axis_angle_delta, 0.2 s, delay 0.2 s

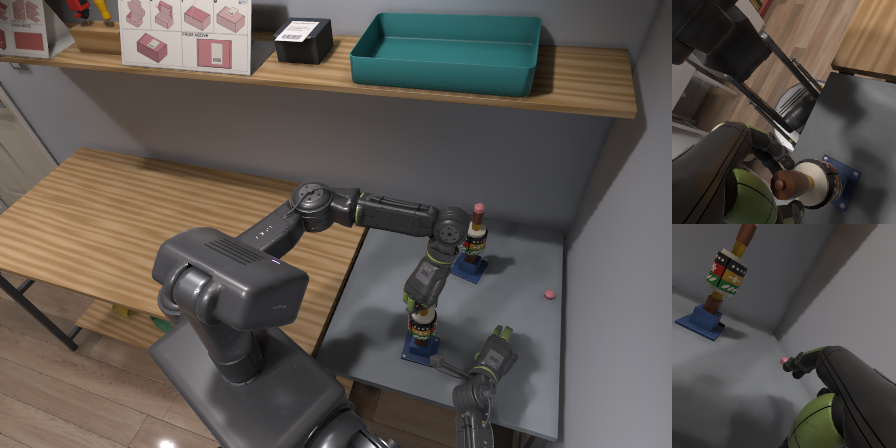R 531 -180 831, 49 17 -86, 87 1 49, 96, tips 15 -12 123, 24 106 124, 6 106 125, -10 40 66, -21 39 59. L 452 -28 1011, 26 -3 -97, 96 -12 26, 32, tips 15 -26 124, 24 -73 125, 6 -73 126, -10 -43 56, -22 -42 51. Base. Camera -50 -356 1889, 44 54 -72, 69 -71 -11

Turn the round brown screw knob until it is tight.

right position: 0.0 0.0 0.0; rotation: -0.97 -0.25 0.02 0.1; thumb: 0.0 0.0 -0.1; index: 0.0 0.0 0.0; middle: 0.0 0.0 0.0; ring: 0.0 0.0 -0.1; little: 0.0 0.0 0.0
left position: -0.1 0.3 0.1; rotation: 0.00 0.00 1.00 51.5; gripper: 3.4; thumb: 0.0 0.3 0.0; index: 0.0 0.1 0.0; middle: 0.0 0.1 0.0; ring: 0.0 0.1 0.4; little: 0.0 0.1 0.3
